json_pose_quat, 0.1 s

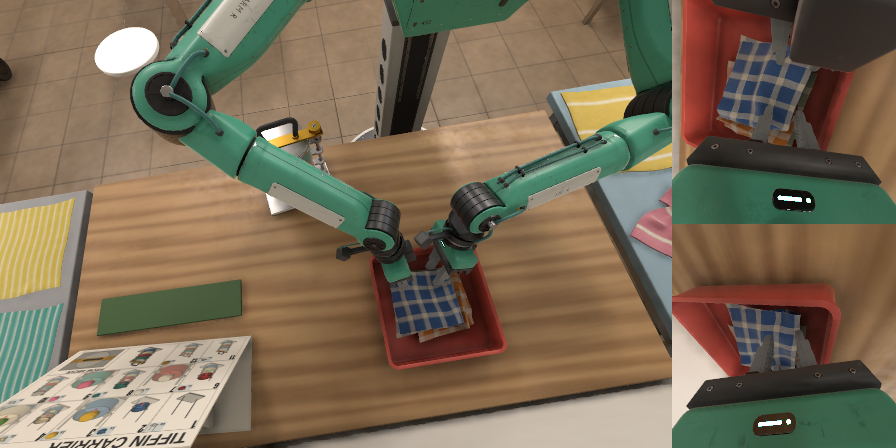R 598 -205 56, 31 24 -92, -94 -5 -34, 32. L 600 -125 53, 34 -24 -91, -94 -5 -34, 32. Base. Camera 717 -327 763, -36 -1 -93, 15 99 -6
{"right": {"position": [0.598, -0.205, 0.056], "rotation": [0.198, -0.725, 0.658, -0.037], "gripper": 0.032}, "left": {"position": [0.600, -0.125, 0.053], "rotation": [0.035, -0.694, 0.687, -0.212], "gripper": 0.032}, "base": [0.000, 0.000, 0.000]}

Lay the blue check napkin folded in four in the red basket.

{"right": {"position": [0.589, -0.205, 0.063]}, "left": {"position": [0.590, -0.126, 0.060], "rotation": [0.034, -0.694, 0.687, -0.212]}}
